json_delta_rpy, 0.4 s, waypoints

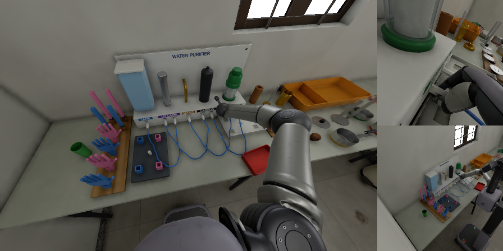R 607 -362 26, 47 0 -88, 0 -100 0, 0, tips 8 36 101, 15 39 103, 5 39 51, -8 37 47. Base. Head -11 53. Camera 118 -17 623, 59 -11 -80, -19 -98 0

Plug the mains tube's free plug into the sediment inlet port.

{"arm": {"position": {"x": 13.9, "y": 1.5, "z": 4.2}, "rotation": {"roll": 0.1, "pitch": -0.2, "yaw": 0.4}, "thumb": {"thumb_x": 12.4, "thumb_y": 39.0, "thumb_z": -30.9}, "index": {"index_x": 9.9, "index_y": -36.7, "index_z": -36.5}, "middle": {"middle_x": 0.1, "middle_y": -1.3, "middle_z": 2.4}, "ring": {"ring_x": 0.1, "ring_y": -0.5, "ring_z": -0.1}}}
